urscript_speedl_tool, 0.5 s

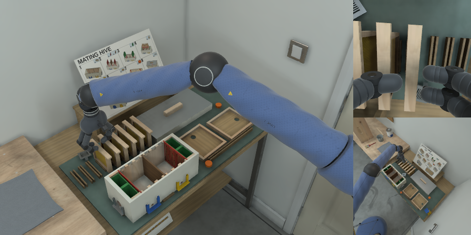R -331 1050 1010, 0 100 0, -73 0 -68, 24, tips 0 -24 158, 15 22 160, -15 22 160. Base. Camera 1189, -1 66 75, 100 1 0

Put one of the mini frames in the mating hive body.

speedl(in_tool([0.001, -0.001, 0.041, 0.00, 0.00, 0.00]), a=5)
rq_move(216)
set_thumb([0.000, 0.000, 0.000])
set_index([0.000, 0.000, 0.000])
set_middle([0.000, 0.000, 0.000])
set_base([0.000, 0.000, 0.000])
